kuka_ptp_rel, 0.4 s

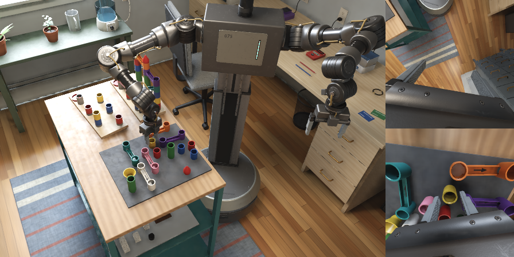R joints 73 61 -109 118 -63 -22 86, 341 -389 67, 0 0 -100, -83 55 0, 48. L joints 130 32 -129 91 -75 32 142, 539 329 419, 1 0 -100, 0 100 0, 110. Torso joints 858. Base. Camera 1524 -93 1368, -70 -6 -71, -11 99 3

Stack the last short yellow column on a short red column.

R: PTP_REL {A1 -2.88, A2 -1.09, A3 -0.21, A4 -2.79, A5 2.94, A6 -1.18, A7 -2.33}
L: PTP_REL {A1 0.04, A2 0.13, A3 0.00, A4 0.13, A5 0.02, A6 -0.06, A7 0.02}
